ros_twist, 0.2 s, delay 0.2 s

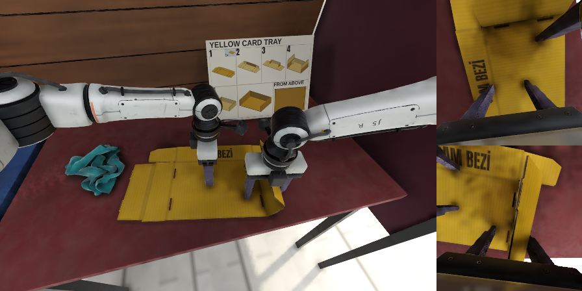R 384 -127 17, 0 0 -100, 5 -100 0, 75. L 468 29 15, 1 0 -100, -100 -4 -1, 84. Base. Head 0 49. Camera 147 0 496, 66 0 -75, 0 -100 0

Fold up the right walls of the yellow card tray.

right_twist: {linear: {x: 0.002, y: 0.000, z: 0.001}, angular: {x: 0.00, y: 0.00, z: 0.00}}
right_gripper: {position: 0.075}
left_twist: {linear: {x: 0.000, y: 0.000, z: 0.000}, angular: {x: 0.00, y: 0.00, z: 0.00}}
left_gripper: {position: 0.084}
cmd_vel: {linear: {x: 0.000, y: 0.000}, angular: {z: 0.00}}
head: {pan: 0.00, tilt: 0.00}
